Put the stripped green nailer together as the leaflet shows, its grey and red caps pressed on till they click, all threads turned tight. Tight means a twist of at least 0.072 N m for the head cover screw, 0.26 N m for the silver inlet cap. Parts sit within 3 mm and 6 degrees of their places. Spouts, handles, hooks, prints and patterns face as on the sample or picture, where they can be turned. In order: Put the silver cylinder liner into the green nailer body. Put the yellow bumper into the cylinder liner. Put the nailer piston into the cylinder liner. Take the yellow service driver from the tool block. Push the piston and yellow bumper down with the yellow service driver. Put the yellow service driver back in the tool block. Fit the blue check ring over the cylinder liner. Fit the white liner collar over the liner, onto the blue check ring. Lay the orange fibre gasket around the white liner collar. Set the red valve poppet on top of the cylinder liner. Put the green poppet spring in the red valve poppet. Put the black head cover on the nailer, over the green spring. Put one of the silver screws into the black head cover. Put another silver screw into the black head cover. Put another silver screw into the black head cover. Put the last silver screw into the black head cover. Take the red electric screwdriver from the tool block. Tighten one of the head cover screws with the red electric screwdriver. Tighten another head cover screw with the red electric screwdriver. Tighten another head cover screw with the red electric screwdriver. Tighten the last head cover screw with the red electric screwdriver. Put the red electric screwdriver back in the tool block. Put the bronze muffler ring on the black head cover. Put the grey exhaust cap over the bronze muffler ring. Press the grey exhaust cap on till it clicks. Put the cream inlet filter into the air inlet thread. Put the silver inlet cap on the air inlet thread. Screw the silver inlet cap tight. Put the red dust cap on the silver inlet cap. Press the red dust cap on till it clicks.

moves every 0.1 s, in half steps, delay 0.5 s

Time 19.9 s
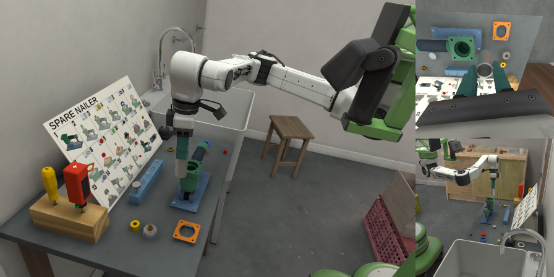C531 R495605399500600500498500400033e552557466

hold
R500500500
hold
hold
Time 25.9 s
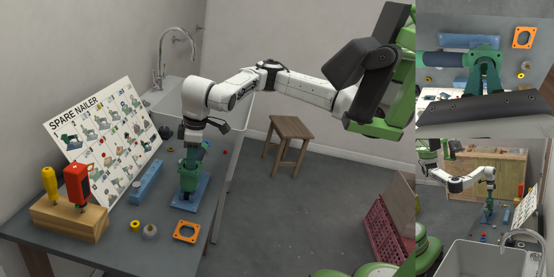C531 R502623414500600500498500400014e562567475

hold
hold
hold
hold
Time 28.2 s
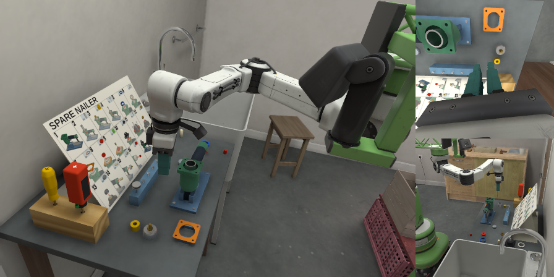C531 R482615389500600500498500400014e544563453

B509523500
B504512500
hold
hold
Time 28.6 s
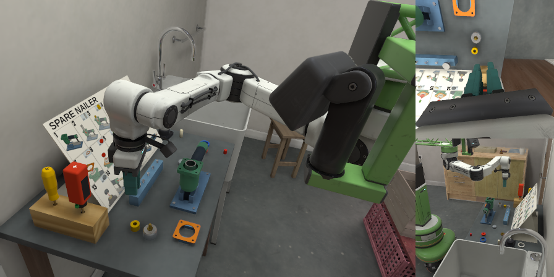C531 R466615369500600500498500400014e528562433

hold
hold
hold
R502516510500500500526
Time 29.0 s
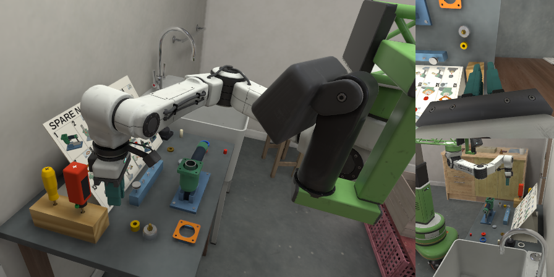C531 R460615362500600500498500400014e521562423

R506536523
R509562539
R511580548
R512592556e540552523
R513596558e543548522
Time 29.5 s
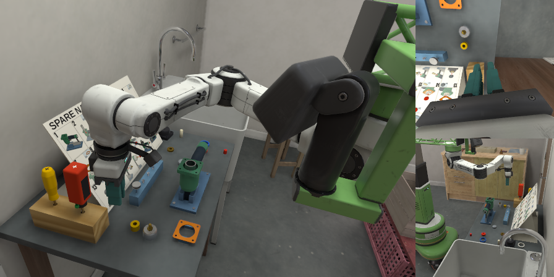C531 R460615362500600500498500400014e521562423

R513596554e538546517
R510590546
R508570529
R505548512
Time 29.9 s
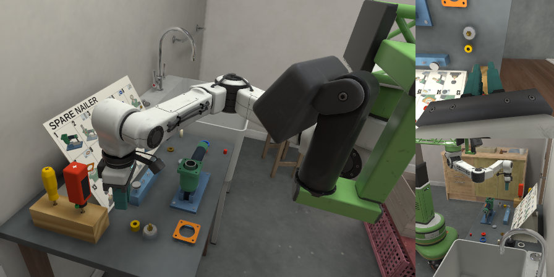C531 R462625368500600500497500400015e526570427

R501524503
hold
hold
hold
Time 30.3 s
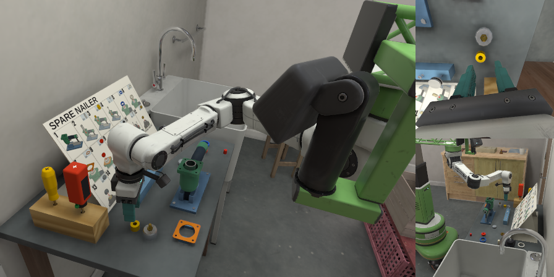C531 R464647380500600500498500400040e534580431

hold
hold
R501498498
hold
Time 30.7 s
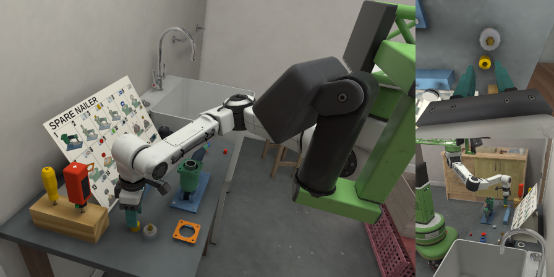C531 R465653382500600500498500400040e535584431

hold
hold
R500512500
R500526500
R500530500501500498500
R500526500
R500516500
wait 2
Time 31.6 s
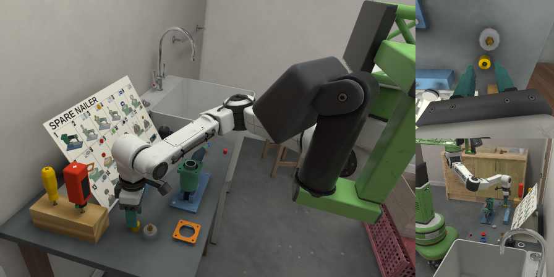C531 R465654382500600500497500400040e535585431

R500498500500500500474
hold
hold
R500500500
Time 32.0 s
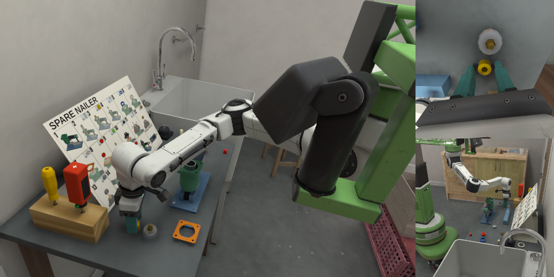C531 R465660382501600500497500400040e535588429

hold
hold
hold
hold
hold
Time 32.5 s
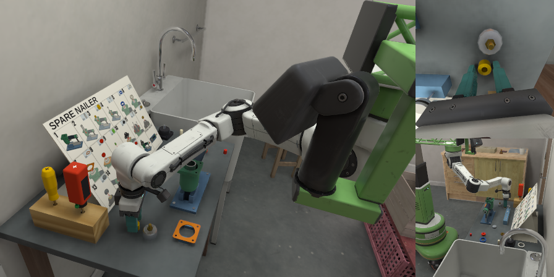C531 R465659382501600500497500400029e535588429

hold
hold
R500502500
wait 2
R500496500
R500486500
R502460501e499474506
R504434502e501458512
R507412508e507448517
R516402513e516444522
R529402526e533442528
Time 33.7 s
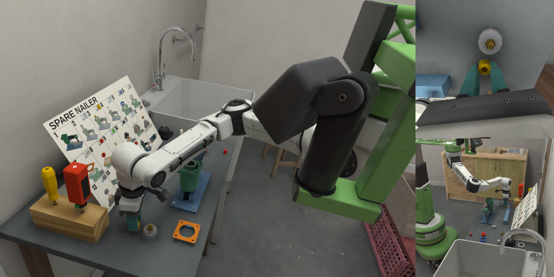C531 R465659382501600500497500400025e535588429

R543410538e549446532
R556422549498500499500e564456533
R564432555e576462532
R570442561e589466532
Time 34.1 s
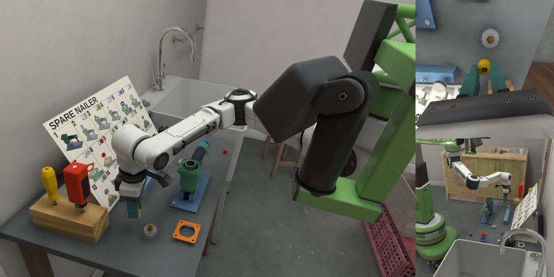C531 R466645383500600501497501400025e535580432

R573448563e591466529
R574454565
R573456564
R569474563
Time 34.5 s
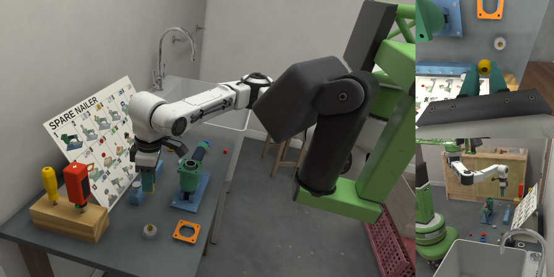C531 R475627391500600500497500400025e545569438

R562498554
R539518534
R516528513
R502522501
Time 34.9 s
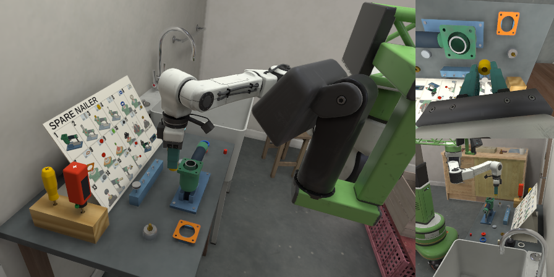C531 R489617403500600500498500400025e564563444

hold
hold
R500500500
hold
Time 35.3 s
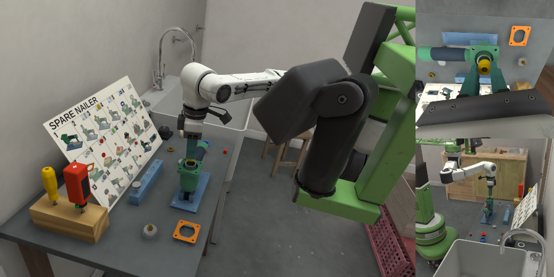C531 R501616414500600500497500400025e581563445

hold
R498502499
R498506499502500501500
R500510500e498498499
R500510500
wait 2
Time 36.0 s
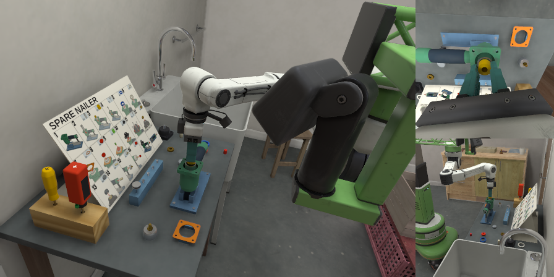C531 R501618414500600500497500400025e581565445

hold
R500506500
R500514500
R500516500
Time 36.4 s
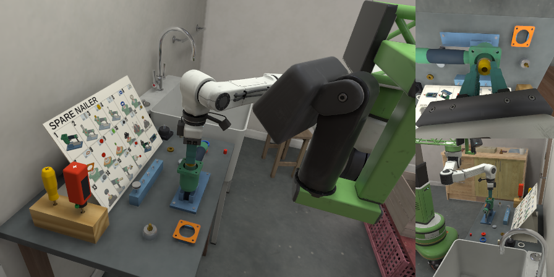C531 R501620414500600501498501400025e581565445

R500514500
R500510500
hold
hold
R500500500500500500510
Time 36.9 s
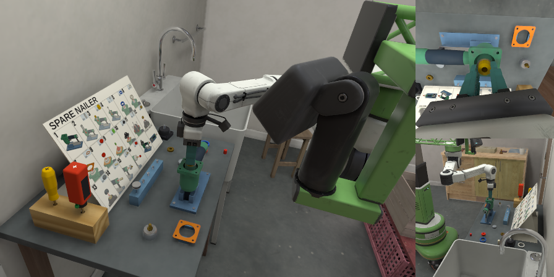C531 R501621414500600501498501400025e581566445

hold
hold
hold
hold
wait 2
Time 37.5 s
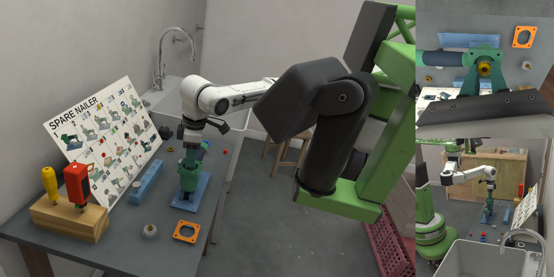C531 R501623414500600500497500400025e581567445

hold
R500490500
R496480498500500500506
R479472498
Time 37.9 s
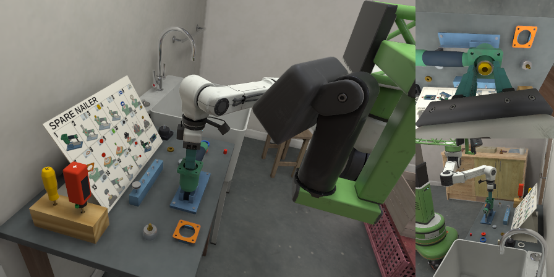C531 R501623414500600500497501400035e581567445

R455474495
R430494491
R414518487
R410536487e411514485
R410542487e417518482
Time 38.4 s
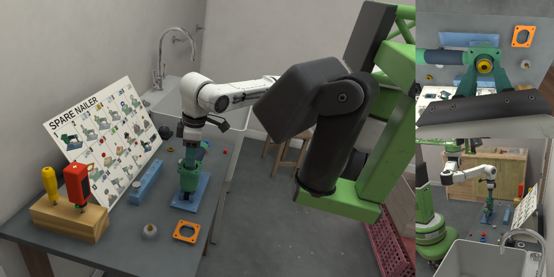C531 R500621414500600500498500400035e581566445

R411544490e417520477
R413546489
R424548490
R437548492499500502500
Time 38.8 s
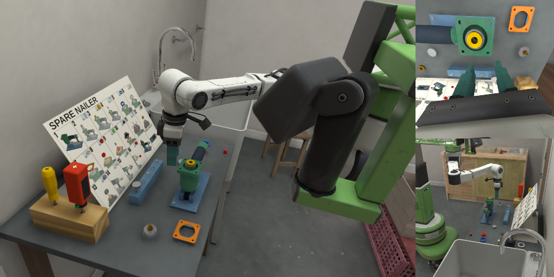C531 R488620412500600500498500400041e567566444

R462544496
R485534499
R498518499
R500508500
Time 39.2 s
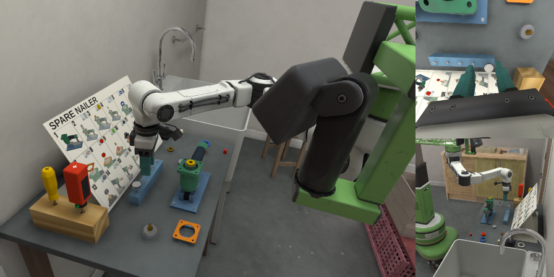C531 R469630410501600500498500400041e549570440

hold
hold
hold
R503512499
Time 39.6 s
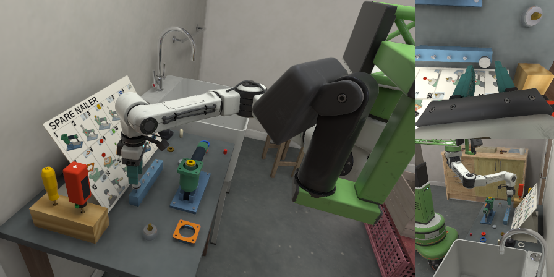C531 R460639409500600500497500400041e542575436

R503526499
R502530501e501510498
R500526500
R500516500
hold
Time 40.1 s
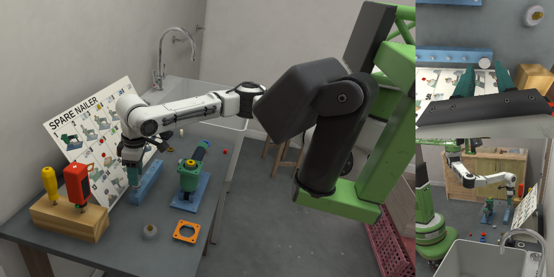C531 R460640409500600500498500400041e542576436

hold
R501498498502500501474
hold
R502498501500500500500
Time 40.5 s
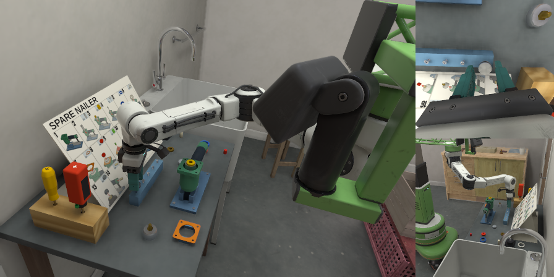C531 R460646409500600500497500400041e542578435

hold
R500500500
hold
hold
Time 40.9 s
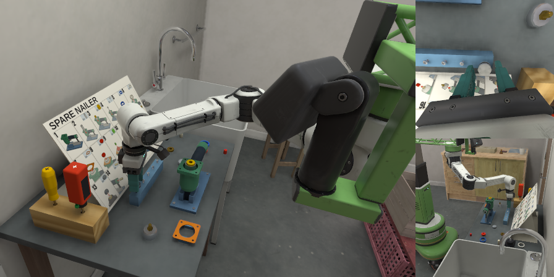C531 R460646409500600500498500400041e542579435

R500500500
hold
hold
R500484500
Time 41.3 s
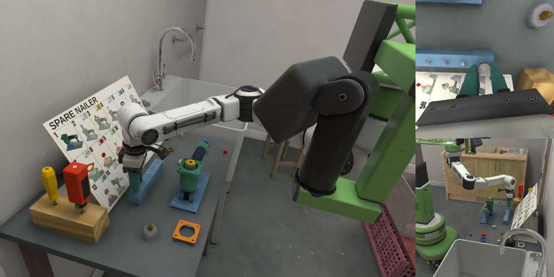C531 R460646409500600500497500400025e542579435

R500468500
R500444500
R503428499
R512412502e512450511
R528406503e526444516
R550410508e543446522
R568420508e557456525
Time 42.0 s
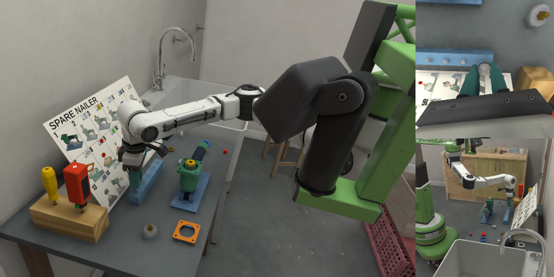C531 R460643409500600500498500400025e542577436

R582430511
R588434512
R596448511e589466519
R596448511
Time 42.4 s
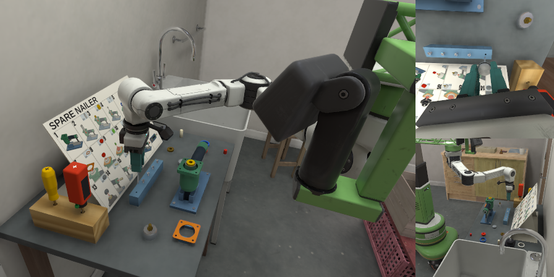C531 R463625409499600500497500400025e545568438

R593456512
R585468510
R557494507
R526516502
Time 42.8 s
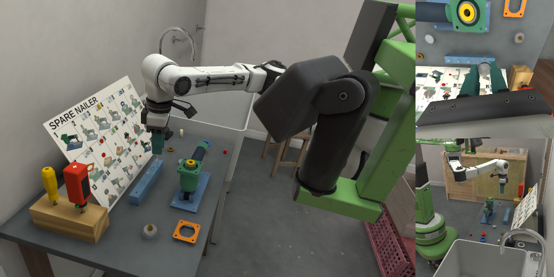C531 R479610411499600501498500400025e559560443

R506518501
hold
R500500500
hold
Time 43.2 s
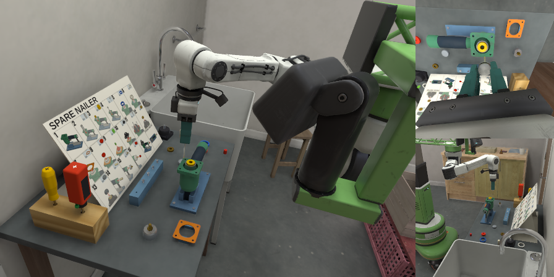C531 R496602413499600501498501400025e577555445

hold
R500514500499500497500
R500530500498500495500
R500554500
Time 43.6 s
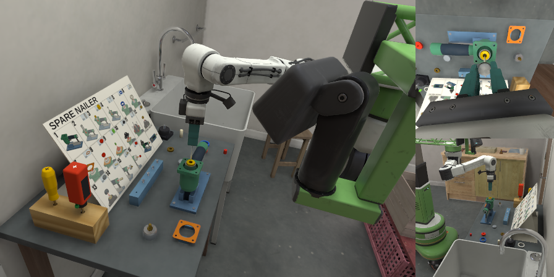C531 R501604414500600500498500400025e581557445

R500570500
R500568500e504538500
R501554498
R501536498
R500522500
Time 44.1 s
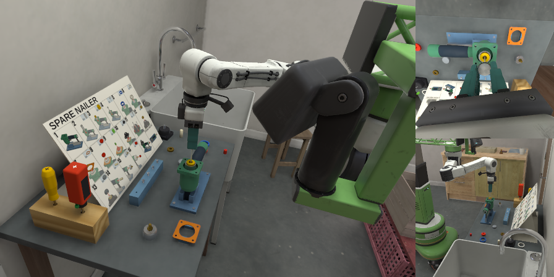C531 R501608414502600500497500400025e580558445

R500510500
hold
hold
hold
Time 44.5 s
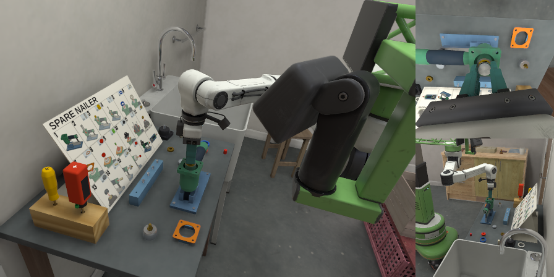C531 R501620414502600499498499400025e580566445

R500500500500500500511
hold
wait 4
R500498500
R500490500501500503500
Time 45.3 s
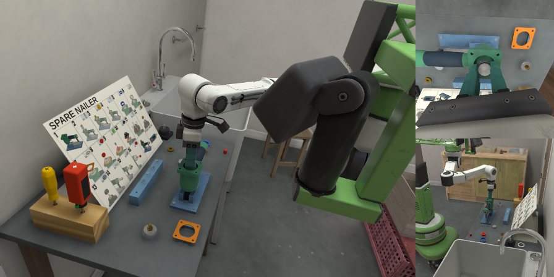C531 R501623414502600500498500400025e580568445

R500484500502500505477
hold
hold
hold
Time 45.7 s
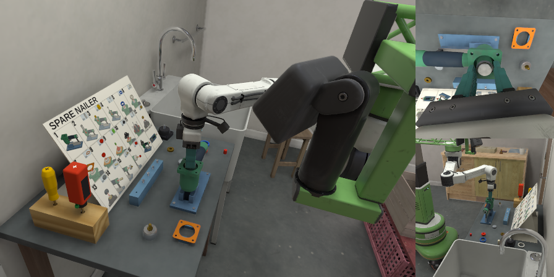C531 R501623414502600500498500400036e580568445

hold
hold
hold
R500506500
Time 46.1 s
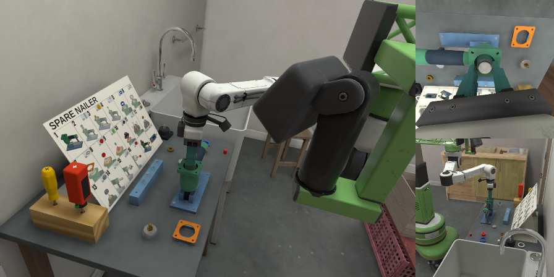C531 R501621414500600500497500400028e581568445

R500512500
R501516498
R501518498
hold
hold
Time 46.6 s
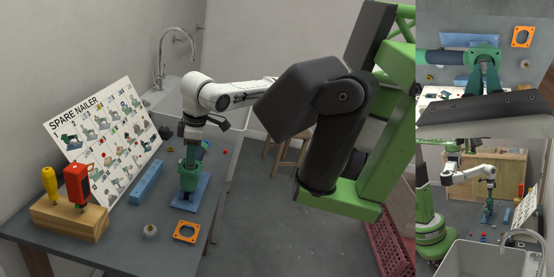C531 R501621414500600500497500400013e581568445

hold
R500500500
R496490498500500500529
R475474492500502500500
